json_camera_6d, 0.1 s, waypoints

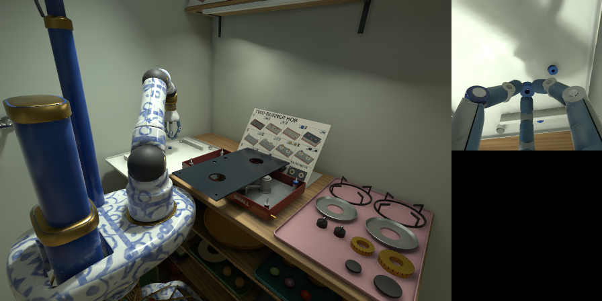R -297 -80 1273, -3 92 40, -13 -40 91, 15, tips 0 -15 146, 14 8 146, -13 8 146. Base. Camera 527, 4 -92 -38
{"arm": {"position": [-0.297, -0.080, 1.273], "rotation": [-0.991, 0.025, -0.132, -0.131, -0.401, 0.907], "gripper": 0.015, "thumb": [0.000, -0.015, 0.146], "index": [0.014, 0.008, 0.146], "middle": [-0.013, 0.008, 0.146]}, "base": [0.000, 0.000, 0.000]}

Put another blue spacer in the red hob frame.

{"arm": {"position": [-0.274, -0.097, 1.237], "rotation": [-0.991, 0.028, -0.130, -0.130, -0.394, 0.910], "gripper": 0.001, "thumb": [0.000, -0.011, 0.144], "index": [0.007, 0.004, 0.143], "middle": [-0.006, 0.003, 0.143]}, "base": [0.000, 0.000, 0.000]}
